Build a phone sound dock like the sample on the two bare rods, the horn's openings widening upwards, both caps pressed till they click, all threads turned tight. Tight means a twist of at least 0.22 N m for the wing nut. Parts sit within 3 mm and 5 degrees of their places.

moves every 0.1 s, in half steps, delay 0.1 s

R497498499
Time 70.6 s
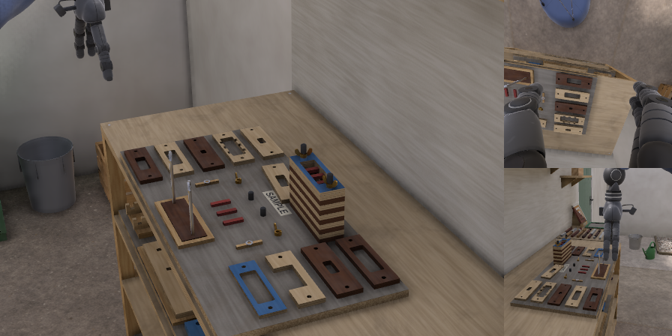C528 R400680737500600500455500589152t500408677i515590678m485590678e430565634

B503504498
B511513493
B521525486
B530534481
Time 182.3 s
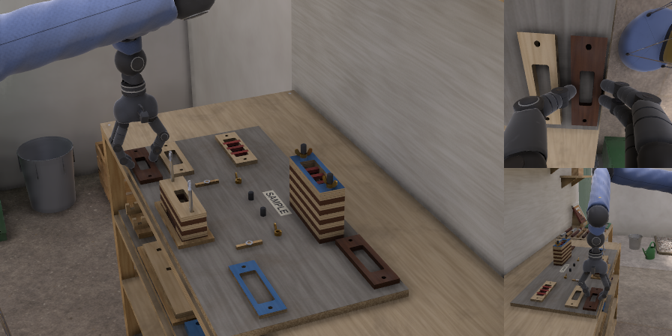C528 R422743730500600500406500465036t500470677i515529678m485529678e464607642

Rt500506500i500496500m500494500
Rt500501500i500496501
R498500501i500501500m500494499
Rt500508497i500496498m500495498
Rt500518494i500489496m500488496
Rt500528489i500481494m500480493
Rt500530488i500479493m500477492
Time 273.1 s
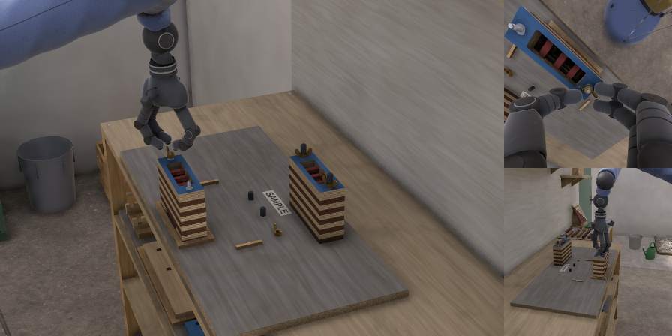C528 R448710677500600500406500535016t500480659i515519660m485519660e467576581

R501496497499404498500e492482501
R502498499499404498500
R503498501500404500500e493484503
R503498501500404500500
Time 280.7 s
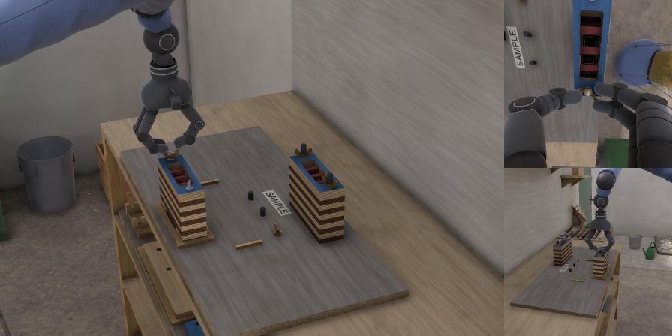C528 R449710677500600500413500451017t500479658i515519660m485519660e465573582

R502500506500402500500e493484509
R500508504500420500500
R497520503499458498500
R497524503500488500500
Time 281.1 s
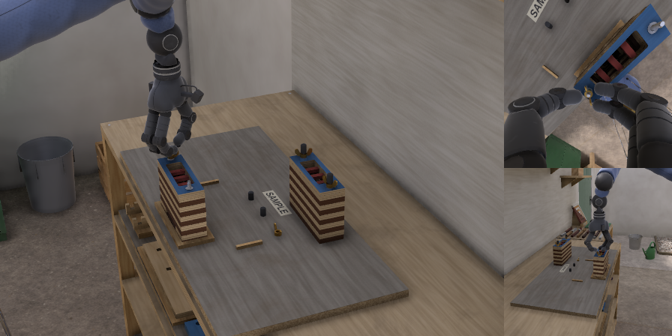C528 R450712677500600500457500410017t500479658i515519660m485519660e465571584

R498514501
hold
hold
R496498502
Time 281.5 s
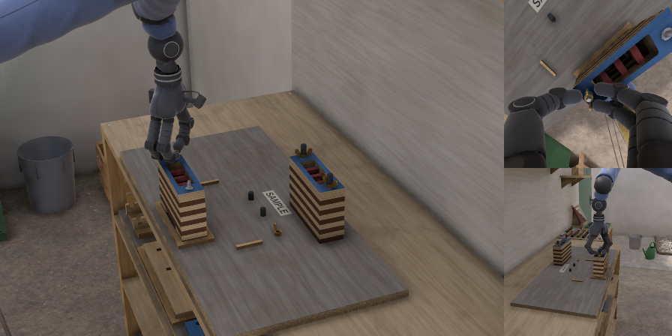C528 R450715677499600500458500409017t500479658i515519660m485519660e465573585

hold
hold
R497498503
hold
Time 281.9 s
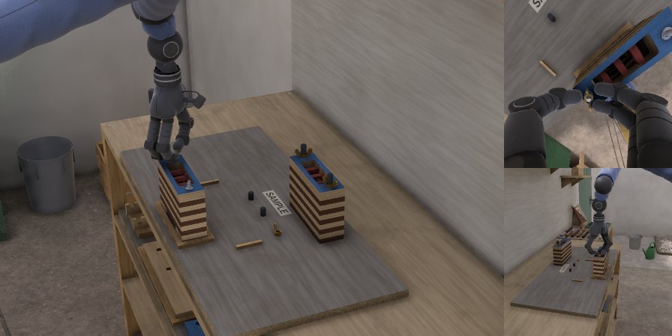C528 R450715678499600500458500409017t500479658i515519660m485519660e465573585

R496498502
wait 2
R497498497500540500500
R497500493500580500500e508518482
R494500491500600500500e508520482
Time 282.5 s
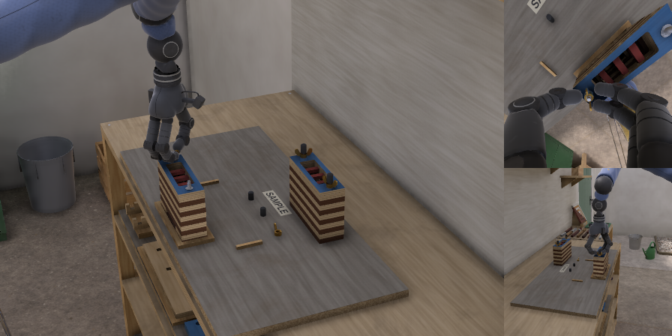C528 R449715677499600500442500419017t500479658i515519660m485519660e466574583

R491498495500600500500e507522486
R488498498500598500500e509524490
R489498500500598500500e510524492
R490498502500596500500t500501500e510524492
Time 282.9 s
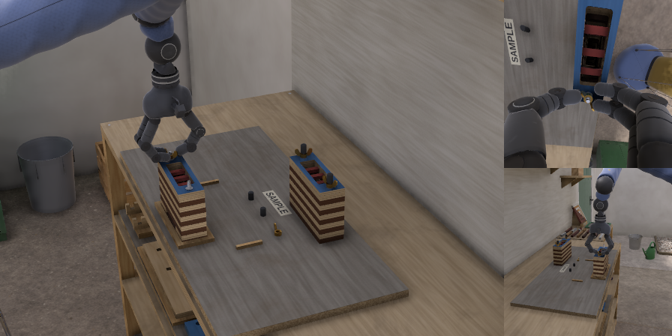C528 R448715676500600500403500477018t500479659i515519660m485519660e468578581

R490498502500596500500e509524494
R489498505500596500500e507522497
R491498506500596500500e507520497
R491498506501596502500e507522497
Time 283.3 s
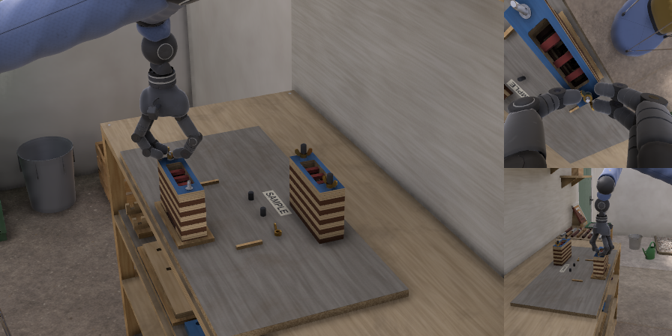C528 R447715676500600500411500545017t500479659i515519660m485519660e469582581

R492498507501598502500t500502500e507520497
R492498507500600500500
R495498509498600501500m500500499
R496498510500600500500e507522501
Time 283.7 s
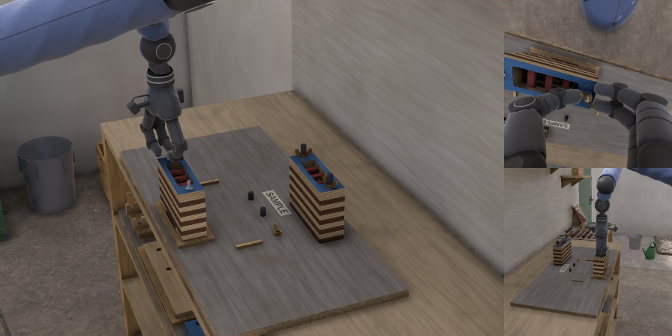C528 R446715677500600500462500593017t500480659i515519660m485519660e471586581

R497500510500600500500e507522501
R497498510500600500500e506520500
R499498509500600500500t500501499e507522497
R501498508500600500500m500500501e507522497
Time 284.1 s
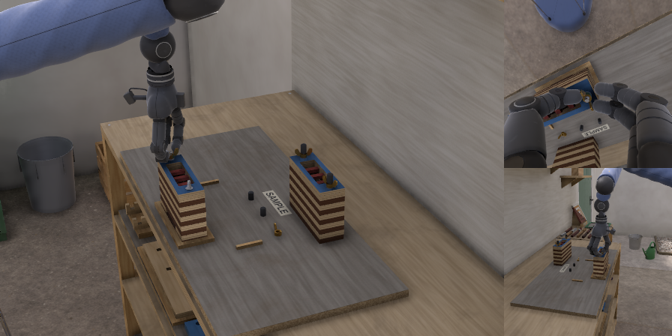C528 R446715679500600500533500594017t500479659i515519660m485519659e472590582

R501498508500592500500e507518495
R498492505500526500500e501504497
R496486500500450500500e495488493
R494482496499408498500e493478494
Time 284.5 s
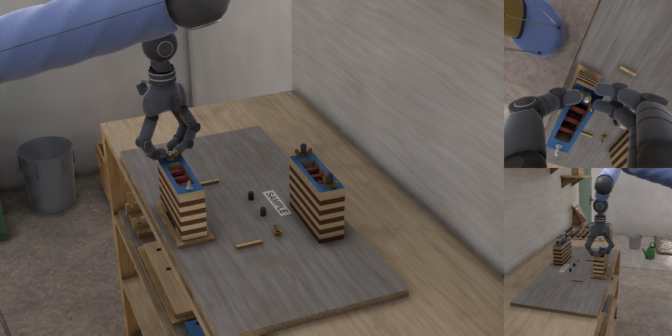C528 R446715680500600500566500575017t500480659i515519660m485519660e472590582

R493484492499398498500e493478492
R493484492500398500500t500499500e492478490
R495486493500400500500e493480488
R498488494500402500500e493480488
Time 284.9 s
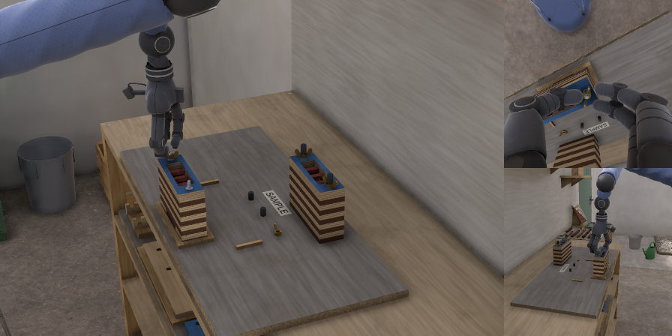C528 R446712678500600500499500600016t500480658i515519660m485519660e470584580

R500492494500402500500e493482492
R502494495499402498500e493486494
R502496495499404498500
R503498497500404500500e494488496
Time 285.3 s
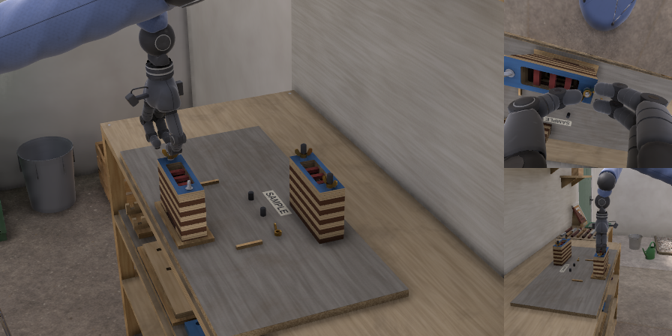C528 R446711677500600500434500575017t500479658i515519660m485519660e468581579

R503498497500402500500
R503498497499402498500
R504498498499404498500e494486500
R504496500499404498500
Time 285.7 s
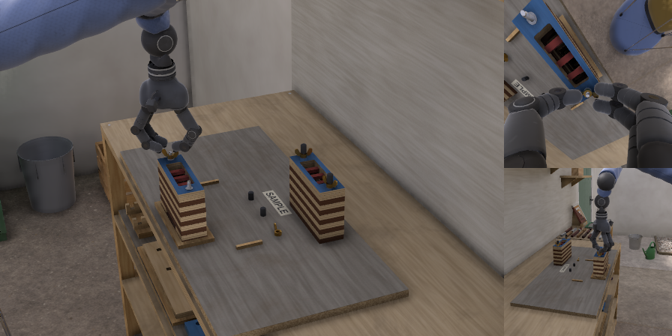C528 R447711676500600500401500514017t500479658i515519660m485519660e467577579

R505496502500402500500
R504498505500402500500e493486505
R504500505499402498500
R502500506499402498500
